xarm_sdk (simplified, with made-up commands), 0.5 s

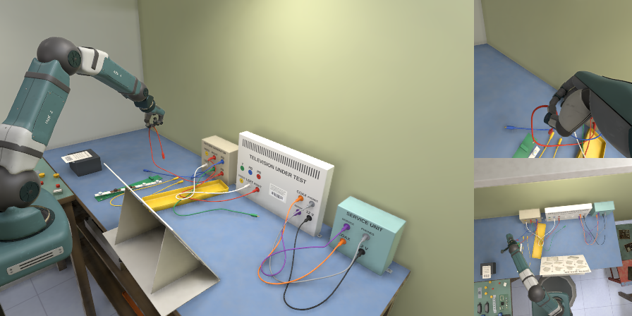R 620 360 249, -4 31 -95, 99 14 0, 0, tips 18 40 106, 19 53 109, 7 44 66. Base. Camera 16 -795 720, 63 65 -43, 73 -68 5
arm.set_servo_cartesian([620.1, 360.4, 248.6, -180.0, -18.1, 97.8])
arm.set_gripper_position(0)
arm.move_thumb(17.5, 39.5, 106.5)
arm.move_index(18.9, 53.0, 108.9)
arm.move_middle(6.6, 43.9, 66.3)
base.move(0.0, 0.0, 0.0)

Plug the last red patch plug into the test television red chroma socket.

arm.set_servo_cartesian([620.1, 360.4, 248.6, -179.9, -18.1, 97.9])
arm.move_thumb(17.9, 42.9, 104.9)
arm.move_index(19.4, 48.3, 105.9)
arm.move_middle(6.5, 44.0, 66.0)
